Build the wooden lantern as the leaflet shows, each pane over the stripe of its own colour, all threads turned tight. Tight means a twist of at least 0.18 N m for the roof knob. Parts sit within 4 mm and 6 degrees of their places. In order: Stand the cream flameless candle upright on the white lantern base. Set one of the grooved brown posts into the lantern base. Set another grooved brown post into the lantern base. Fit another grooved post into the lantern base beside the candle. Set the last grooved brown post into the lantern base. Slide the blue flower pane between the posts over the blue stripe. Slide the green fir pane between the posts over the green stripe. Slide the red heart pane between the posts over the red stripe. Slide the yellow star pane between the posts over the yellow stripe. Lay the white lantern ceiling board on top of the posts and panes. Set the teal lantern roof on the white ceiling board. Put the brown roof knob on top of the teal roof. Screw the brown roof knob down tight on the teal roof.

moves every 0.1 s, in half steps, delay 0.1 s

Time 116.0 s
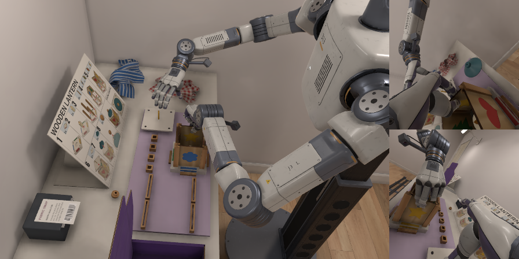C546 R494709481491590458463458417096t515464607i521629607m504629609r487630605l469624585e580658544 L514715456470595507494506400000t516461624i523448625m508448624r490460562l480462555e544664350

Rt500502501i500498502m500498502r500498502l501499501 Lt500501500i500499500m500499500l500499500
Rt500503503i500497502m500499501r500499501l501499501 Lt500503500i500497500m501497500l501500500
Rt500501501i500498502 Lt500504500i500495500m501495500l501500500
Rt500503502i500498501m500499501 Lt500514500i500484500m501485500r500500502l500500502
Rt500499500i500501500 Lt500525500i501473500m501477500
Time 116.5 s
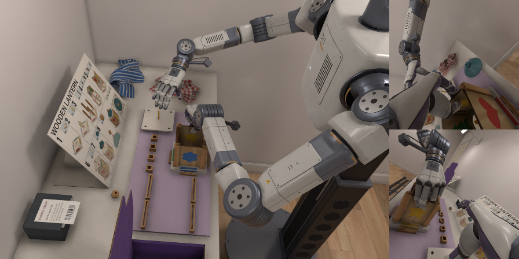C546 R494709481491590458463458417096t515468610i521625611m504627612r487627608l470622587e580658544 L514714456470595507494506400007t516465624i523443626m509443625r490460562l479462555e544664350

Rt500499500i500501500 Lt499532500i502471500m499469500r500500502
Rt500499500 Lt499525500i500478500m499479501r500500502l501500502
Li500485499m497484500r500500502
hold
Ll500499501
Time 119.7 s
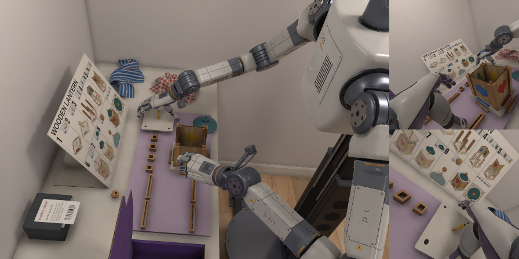C546 R481739492496600499400496505096t515467610i521626611m504626612r487627608l470622587e582677524 L516707404485589543586533462082t515502624i524405625m507405625r490460566l479461560e596667309

R500506500t500506504i500493505m500495504r500494504l501497503
R500512500i500493505m500495504r500495504
R500516500i500495504m500495504r500496504l501498503
R500516500i500495504m500495504r500496503l501498502
R500512500i500494504m500495504r500494504l501496504
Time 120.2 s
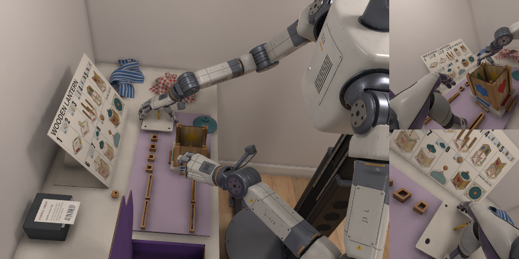C546 R481741491496600499400496505096t515473615i521618617m504619617r488621613l471619590e582677523 L516707404485589542586533462082t515502624i524405625m507405625r490460566l479461560e596667309

Rt500498499i500493504m500495503r500494504l500495505
R500504500t500497498i500498501m500494503r500495503l500495504
Rm500494503r500495503l500495504
Rm500495503r500495503l500496503
Rt500504502i500495502m500501499l500494504
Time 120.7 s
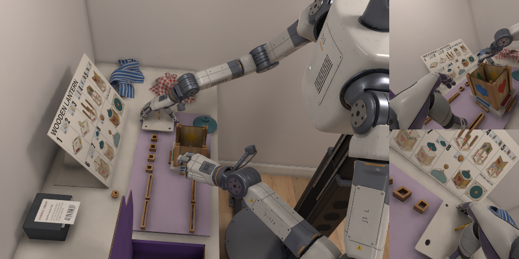C546 R481742492496600499400496505096t516469612i521615619m504612623r488613618l472610598e582678522 L516707404485589542586533462082t515502624i524405625m507405625r490460566l479461560e596667309

Rt499509505i500493503r500499500
Rt500510505i500493503m500501499r500498500
Rt499506503i500492503m500498500r500497501
Rt498502501m500496501r500496501
Rt497500500
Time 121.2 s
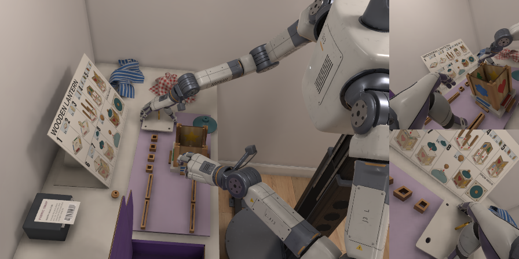C546 R481742492497600499400497504096t517477617i521616619m504614621r487614618l472605601e582678522 L516707404484589542586533462082t515502624i524405625m507405625r490460566l479461560e596667309

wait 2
Rt496501500r501497501l500499501
Rt498501500i500495502
hold
Rr500498501
hold
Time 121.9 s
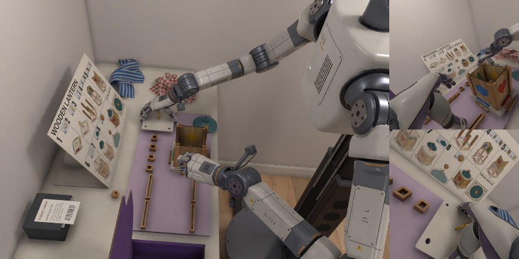C546 R481742491497600499400497505096t517474616i521616619m504613621r488614618l472604602e582678522 L516707404485589542586533462082t515502624i524405625m507405625r490460566l479461560e596667309

hold
Rt499501501i500497502
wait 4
R500484500
R501460498
R500430497
R505410493
R509392484e496478529
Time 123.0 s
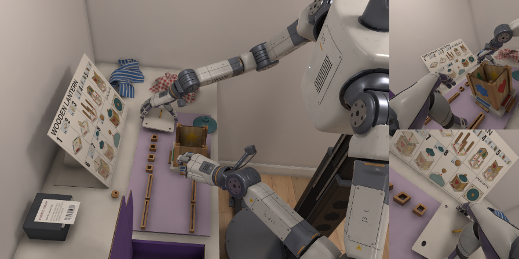C546 R481735491496600499400496505096t516475616i521613621m504611622r488612619l472604602e582677525 L516707404485589542586533462082t515502624i524405625m507405625r490460566l479461560e596667309

R516388474500498500500e493478527
R513424478
hold
hold
hold
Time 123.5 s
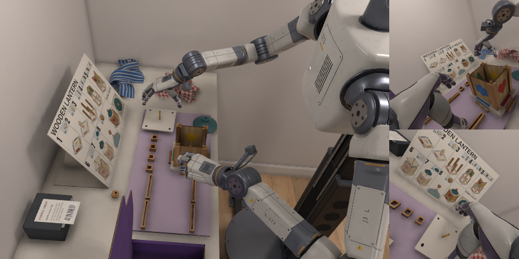C546 R484715487496600499400496504096t515475616i521613621m504610622r488612619l472604602e582673529 L516707404485589542586533462082t515502624i524405625m507405625r490460566l479461560e596667309

R499518504500502500500t500498499i500510493m500512493r500507495l499515488
R496538509t498492494i500512490m500516489r500512491l499516487
R494566515500504500500m500513491
R490582517500506503500t500496496i500506496r500509494l499505495
R494582515t501499498i500503498l499503497
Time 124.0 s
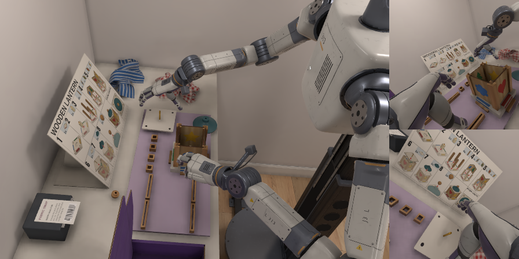C546 R483722489496600499400496505096t514469612i521623612m504625613r488622611l471619590e582674528 L516707404485589542586533462082t515502624i524405625m507405625r490460566l479461560e596667309

R496566509
R497550505500502500500
R500540500
R501522498
hold
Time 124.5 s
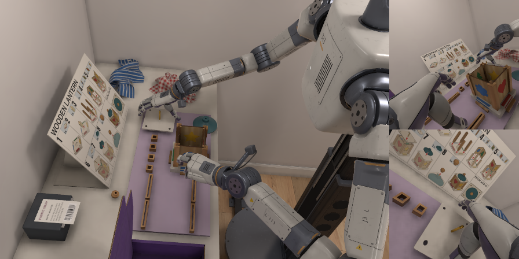C546 R482738491496600499400496508096t515468610i521626610m504626612r488627608l470622587e583678523 L516707404485589542586533462082t515502624i524405625m507405625r490460566l479461560e596667309

hold
hold
R500506500t500504504i500495504m500496504r500494504l501495505
R500512500499500502500
R500514500i500495504m500495504r500494504l501496504
R500512500t500502501i500495504m500494504r500495504l501497503
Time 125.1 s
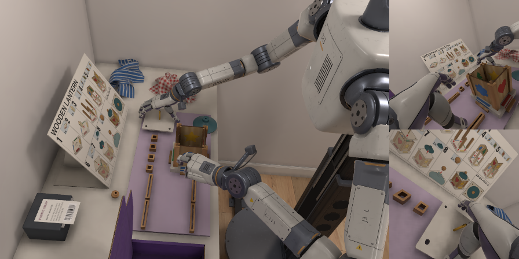C546 R482740491495600499400495508096t515471613i521622613m504623615r488623611l471618591e584678522 L516707404485589542586533462082t515502624i524405625m507405625r490460566l479461560e596667309

R502510501t500502501i500495504m500495504r500496503l501496503
Rt501500500i500495504m500495504r500496503l500496504
R500502500t500496498i500494504m500495504r500495503l500496504
Ri500498500m500494503r500495503l500496503
Rm500493503r500495503l500496503
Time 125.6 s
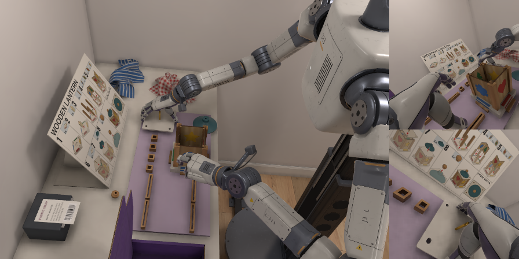C546 R482742491495600499400495508096t515471614i521616619m504615621r488616616l472613596e584679522 L516707404485589542586533462082t515502624i524405625m507405625r490460566l479461560e596667309

Rt500500499i500501499m500494503r500496503l500491506
Rt500503501i500499501m500500499r500498501l500498501
R500502500t500508504i500496502m500500499
Rt500510505i500495502r500498501
Rt500508505m500497501r500498501l499503498
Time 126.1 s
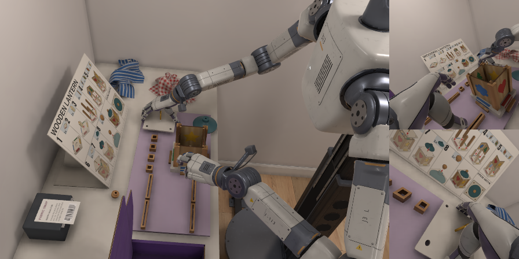C546 R482742491495600499400495508096t515470612i521614619m504612622r488612619l473603603e584679522 L516707404485589542586533462082t515502624i524405625m507405625r490460566l479461560e596667309

Rt499505503r500497501
Ri500495503m500495501r500495501
Rt497500500i500494503
Rr500496501
hold
Rt497501500r501498501l499501500
Rt498501500i500496501
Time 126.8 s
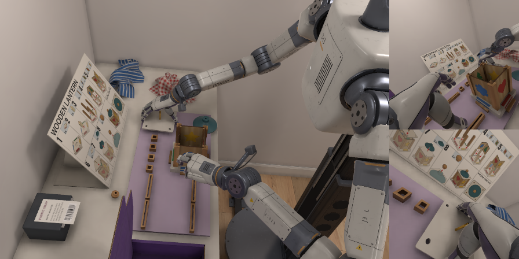C546 R482742491495600499400495508096t516474615i521614619m504613622r487613618l473602603e584679522 L516707404485589542586533462082t515502624i524405625m507405625r490460566l479461560e596667309

hold
Rm501496501r500497501
Rl500499500
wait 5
R500494500
R500486500
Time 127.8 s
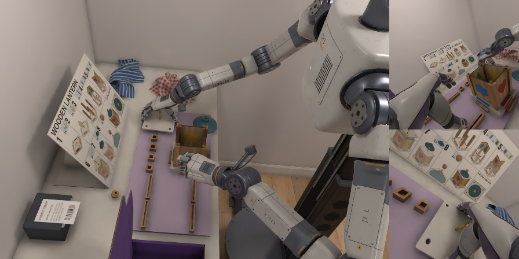C546 R482742491495600499400495508096t516473615i521614619m504613622r488613619l472602603e584679522 L516707404485589542586533462082t515502624i524405625m507405625r490460566l479461560e596667309

R500480500
R500478500l501499501
R500480500
R500484500
hold
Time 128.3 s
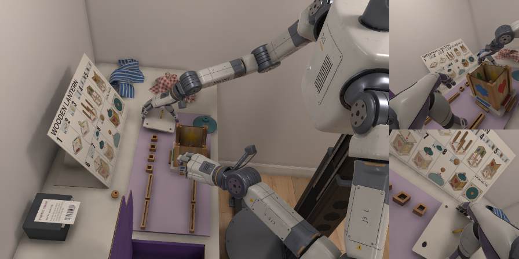C546 R482738491495600499400495508096t514474615i521611620m504610623r488611619l472602604e584678523 L516707404485589542586533462082t515502624i524405625m507405625r490460566l479461560e596667309

hold
hold
hold
R498502499499500494500
R497504500500500490500
R496506499500500486500
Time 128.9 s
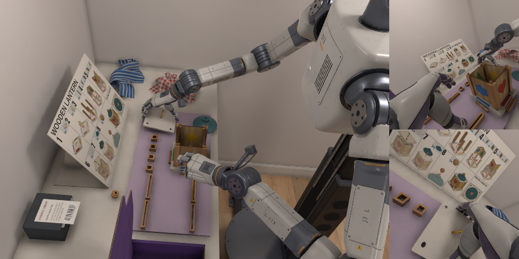C546 R482737491497600499400497508096t514475615i521611620m504609623r488610619l473601604e583678523 L516707404485589542586533462082t515502624i524405625m507405625r490460566l479461560e596667309

R496508499499500484500
R496508499499500484500
R497506500499500487500
hold
R500500500500500497500
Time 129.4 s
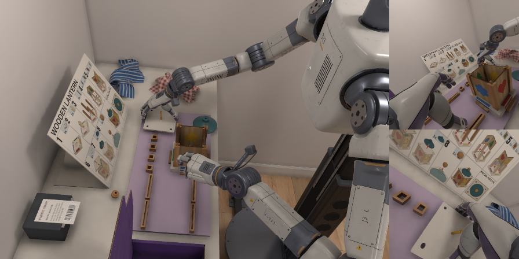C546 R482739491509600498401509508096t514475615i521611620m505609623r488610619l473601604e577676522 L516707404485589542586533462082t515502624i524405625m507405625r490460566l479461560e596667309

hold
hold
hold
Rt501494496i500515490m499514491r500514490l498520484
Rt501492494
Ri500512492r500511492
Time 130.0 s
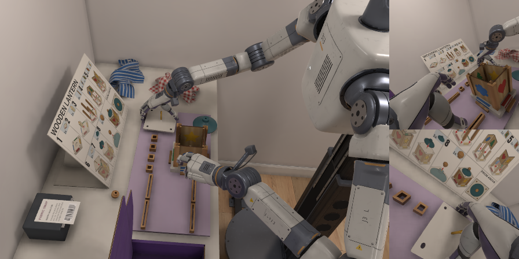C546 R482739491510599498401510508096t515471613i521619615m504616618r488618614l472613596e577676522 L516707404485589542586533462082t515502624i524405625m507405625r490460566l479461560e596667309

Ri500505497m500508494r500507495l499506494
hold
hold
hold
hold
R500490500
